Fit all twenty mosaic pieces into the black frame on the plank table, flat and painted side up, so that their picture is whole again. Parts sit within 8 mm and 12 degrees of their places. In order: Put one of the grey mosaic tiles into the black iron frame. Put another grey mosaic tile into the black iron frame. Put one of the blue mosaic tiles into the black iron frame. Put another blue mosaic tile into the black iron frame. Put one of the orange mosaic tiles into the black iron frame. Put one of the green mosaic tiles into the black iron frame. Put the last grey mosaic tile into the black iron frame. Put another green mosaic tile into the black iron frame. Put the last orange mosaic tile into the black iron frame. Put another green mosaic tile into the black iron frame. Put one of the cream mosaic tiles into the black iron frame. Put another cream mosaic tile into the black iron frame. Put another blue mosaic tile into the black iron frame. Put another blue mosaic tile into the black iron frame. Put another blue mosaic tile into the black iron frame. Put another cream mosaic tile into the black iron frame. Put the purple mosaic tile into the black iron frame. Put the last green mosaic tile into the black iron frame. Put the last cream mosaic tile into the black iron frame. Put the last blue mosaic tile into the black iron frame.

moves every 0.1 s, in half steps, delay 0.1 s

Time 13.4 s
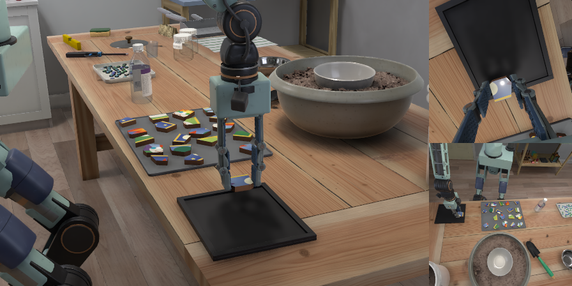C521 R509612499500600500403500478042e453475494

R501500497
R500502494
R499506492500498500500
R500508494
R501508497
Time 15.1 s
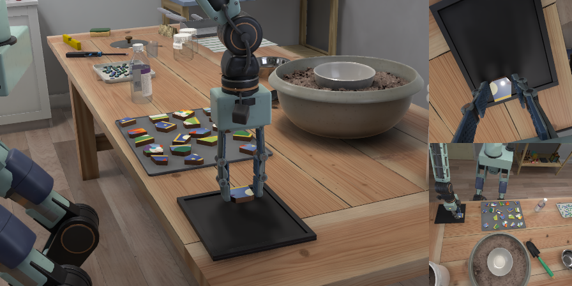C521 R509617498500600500403500477049e455478493

hold
R500490500
R500478500
R499476504500506500500
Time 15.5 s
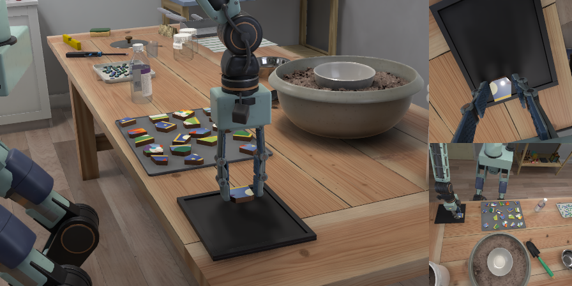C521 R509615498500600500403500477049e454477493

R500480513500514500493
R502484523500526500500
R501484534500540500500
R502486546501552502500
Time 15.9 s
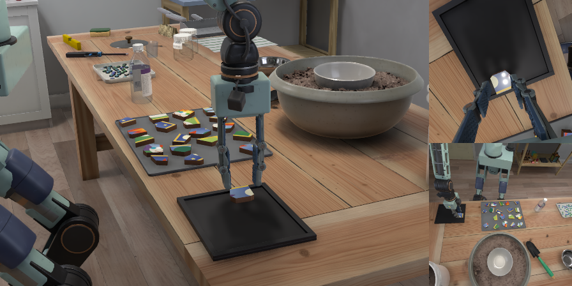C521 R509611501501600500400501492042e454473498

R504488552500560500500
R506490557500564500500
R504490558500566500500
R505494556501564502500
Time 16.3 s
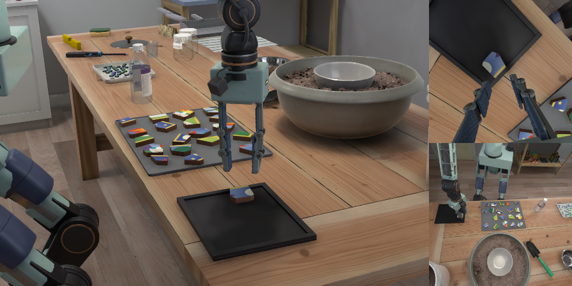C521 R510608513501600500407501537042e457469510

R505496556501564502500
R506496557500566500500
R503496556500566500500
R503500556500566500500
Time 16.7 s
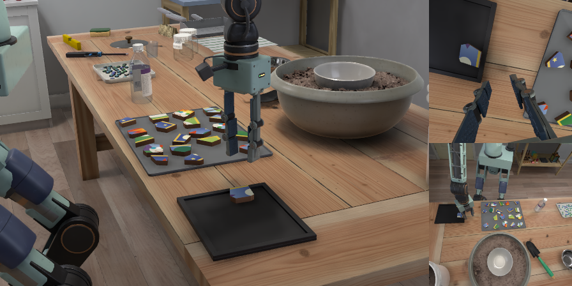C521 R511607526500600500435500576042e459467523

R503502556500566500500
R504502558500566500500
R504502558500566500500
R504504558500566500500
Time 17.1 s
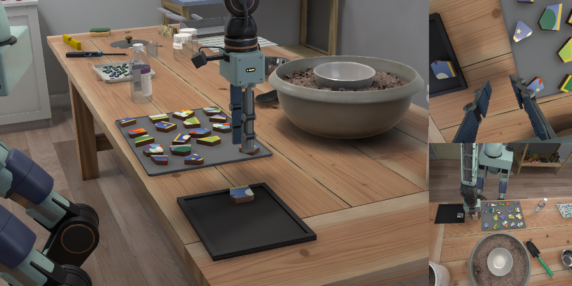C521 R512608538500600500480500598042e460467536

R503506556500564500500
R503510556500566500500
R505512556500566500500
R504512554500560500500
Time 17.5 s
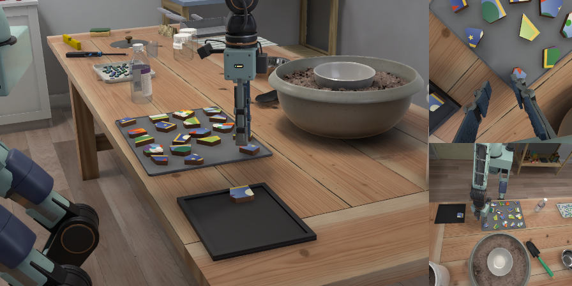C521 R512609550500600500529500596042e460470549

R503514545500550500500
R502514531500538500500
R500514519500524500500
R499510509502512499500
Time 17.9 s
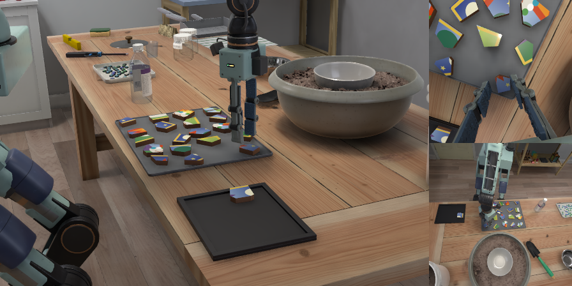C521 R513612559500600500560500580042e460473557

R500504506
R500502500
hold
hold
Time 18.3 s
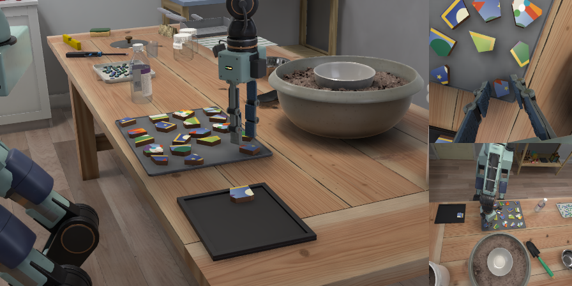C521 R513613560500600501562500578042e460474557

hold
R502508499
R501518497
R499520498
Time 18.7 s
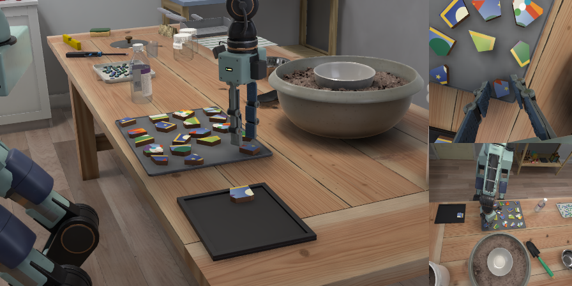C521 R513615560500600501562500578042e461475557

R500514500500500500484
hold
hold
R500500500
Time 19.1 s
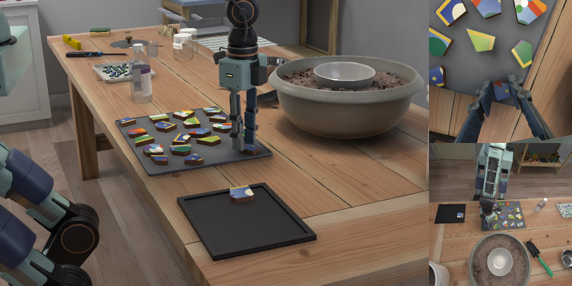C521 R513617560500600501562500578031e462476557

R500498500
R500486500
R499472498500500500493
R500468487500494500500
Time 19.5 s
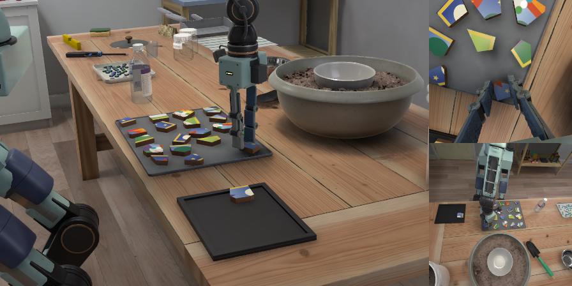C521 R513614560500600501562499578031e460474557

R499472473498488501500
R495476449500478500500
R492476429500468500504
R491480410500460500500
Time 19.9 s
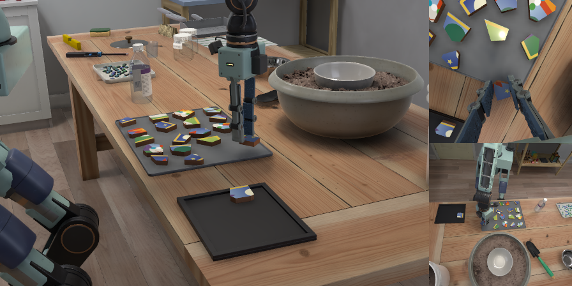C521 R512608549500600500548500587031e459469549

R492484399500456500500
R490488393501454502500
R491492391499452503500
R490498393498452501500
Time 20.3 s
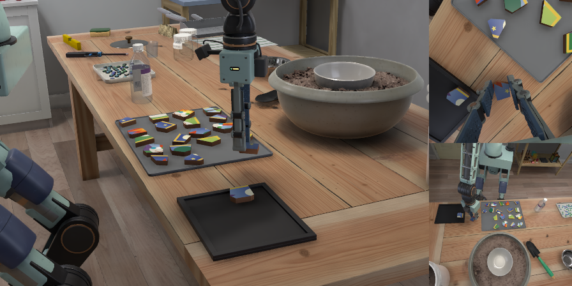C521 R510606527500600500516500599031e458466531

R489502391500452500500
R490506393500452500500
R490512395500452500500
R493516407499458498500
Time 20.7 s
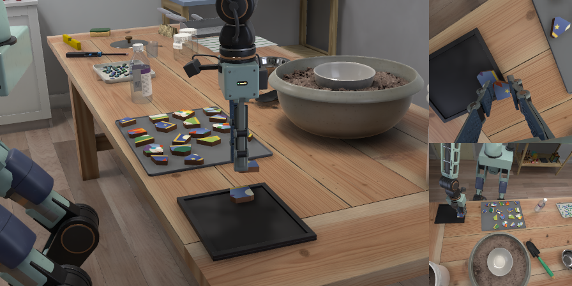C521 R508607503500600500480500598031e457467513

R493520422499466498500
R495522444498476501500
R497520467498486501500
R499514485500492500500
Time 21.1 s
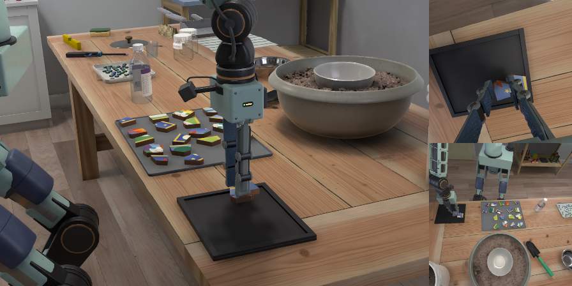C521 R507612491500600500461500592031e456471503

R501504496499498498500
hold
R501498502500500500500
hold
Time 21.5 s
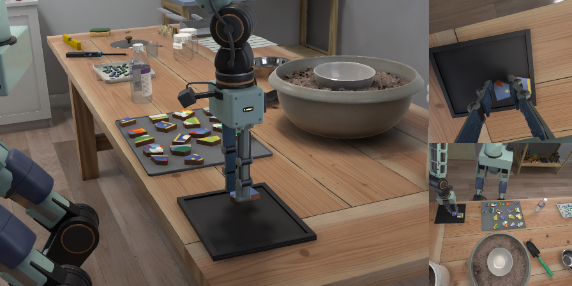C521 R507612490500600500460500592031e456472503

hold
hold
R498504501
R498506501
R498508501500498500500
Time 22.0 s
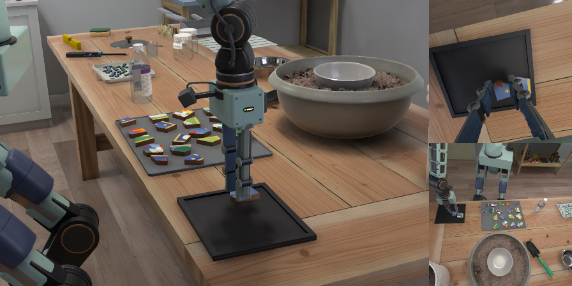C521 R507612490500600500460500592031e456472503

R498508501
R500508500
R500506500
R500506500
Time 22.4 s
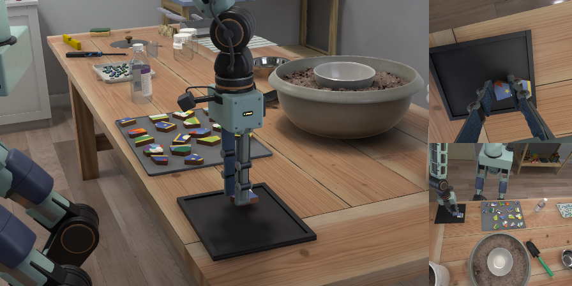C521 R506614490500600500459500591031e457473502

R500508500
hold
hold
hold
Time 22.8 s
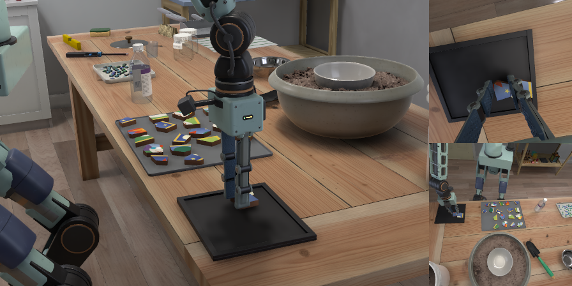C521 R506615490500600500459500591031e457474502

R500500500500500500517
hold
hold
hold
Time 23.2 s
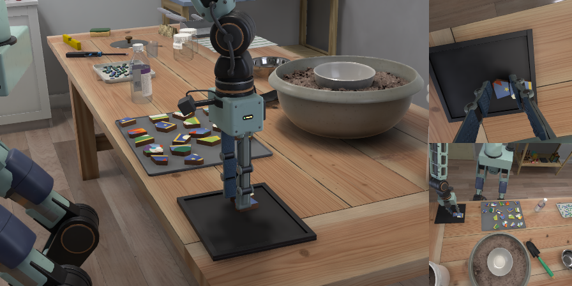C521 R506615490500600500459500591048e457474502

R500494500
R500482500
R498474507500502500500
R494476519500506500500
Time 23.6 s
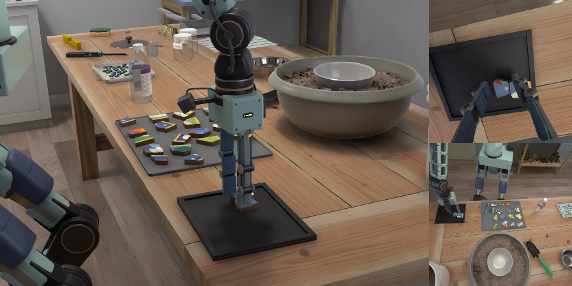C521 R506613490500600500460500591048e456472503

R484482540500512500510
R475486562500518500500
R468486583500524500500
R463488598500528500500
